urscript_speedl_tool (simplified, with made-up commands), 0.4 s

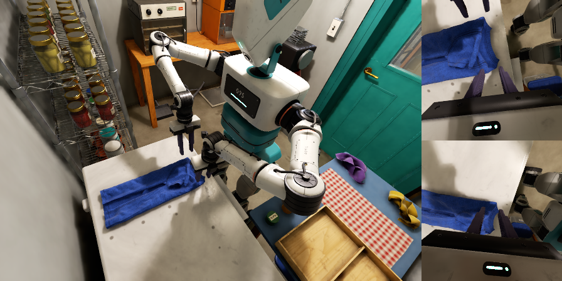R -53 723 595, 5 98 -20, 84 6 53, 39. L 30 734 460, -9 99 10, 89 4 45, 42. Base. Camera 1646, 6 73 68, 100 -9 0

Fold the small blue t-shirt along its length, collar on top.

right: speedl(in_tool([0.003, 0.012, 0.096, 0.02, 0.08, -0.01]), a=5)
right: rq_move(176)
left: speedl(in_tool([-0.024, 0.009, 0.069, 0.09, -0.03, -0.19]), a=5)
left: rq_move(172)
set_base([0.000, 0.000, 0.000])
